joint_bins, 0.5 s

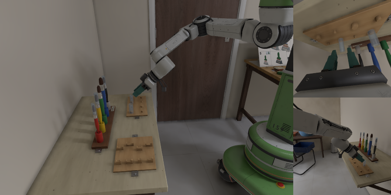R joints 89 92 -111 101 -140 43 -106, 793 -390 75, 62 -39 -68, 54 84 0, 33. Torso joints 388. Camera 1158 489 526, -39 -80 -46, -89 46 -4

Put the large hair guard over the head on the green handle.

113 118 122 98 128 118 122 50 128
